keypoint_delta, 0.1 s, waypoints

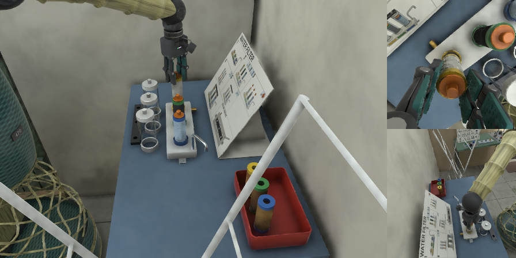R -76 540 976, 0 100 0, -77 0 -63, 37. Camera 721, -2 63 78, 100 3 0

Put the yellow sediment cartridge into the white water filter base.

R500508499493500496507501508
